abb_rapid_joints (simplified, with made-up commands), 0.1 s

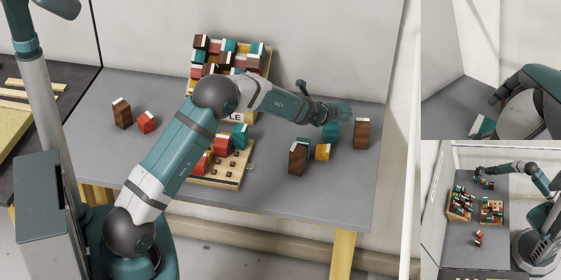R joints -28 44 87 -5 56, 697 378 98, 16 65 -75, 97 -24 0, 31, tips 15 15 124, 15 78 125, 6 43 74. Torso joints 590. Base. Camera 52 -913 1270, 16 73 -66, 97 -25 -4
MoveAbsJ [-27.8,44.4,86.8,-4.6,56.1], v10, fine, tool0;
g_MoveTo 31.2;
Set_thumb [15.1,14.7,124.2];
Set_index [14.6,78.3,125.0];
Set_middle [6.1,43.4,74.0];
Set_torso [590.3];
Set_base [0.0,0.0,0.0];

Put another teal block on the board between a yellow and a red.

MoveAbsJ [-27.8,44.4,86.9,-4.7,56.0], v10, fine, tool0;
g_MoveTo 31.3;
Set_thumb [15.6,14.9,123.9];
Set_index [14.7,77.9,125.0];
Set_middle [6.1,43.4,74.2];
